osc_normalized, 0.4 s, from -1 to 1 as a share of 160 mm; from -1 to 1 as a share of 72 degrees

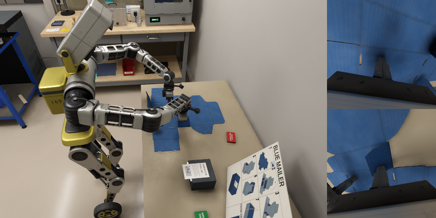R 541 -41 46, 3 29 -96, -12 -95 -29, 0. L 508 121 15, -3 -26 -97, -14 -96 26, 0. Base. Camera 276 -885 945, 14 72 -68, 98 -19 0

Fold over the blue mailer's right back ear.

[0.009, 0.082, -0.138, 0.030, -0.001, 0.001, 1.00, 0.000, 0.000, 0.000, 0.000, 0.000, 0.000, 0.91, 0.000, 0.000, 0.000]
